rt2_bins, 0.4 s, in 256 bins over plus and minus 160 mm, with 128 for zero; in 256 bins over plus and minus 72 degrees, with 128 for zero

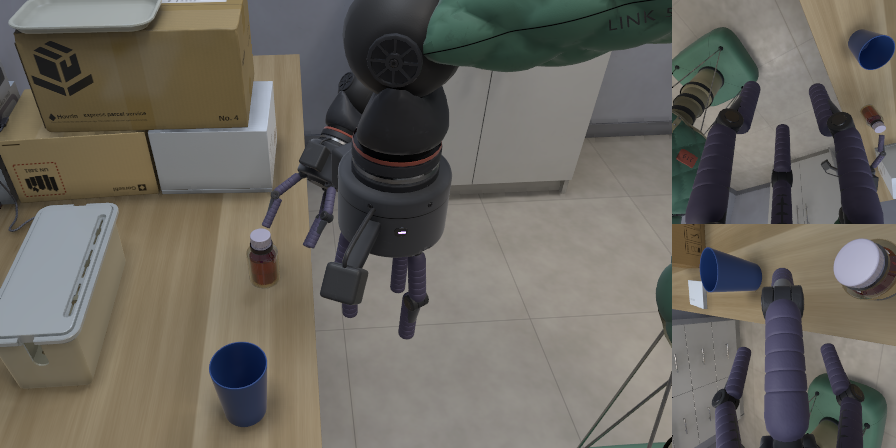R 724 -206 129, 47 61 -64, 49 -78 -39, 80. L 642 123 336, 0 0 -100, 100 -1 0, 48. Camera 710 480 733, -5 -76 -65, -100 7 0

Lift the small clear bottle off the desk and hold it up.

0 136 82 110 128 128 123 55 128 128 128 128 128 128 135
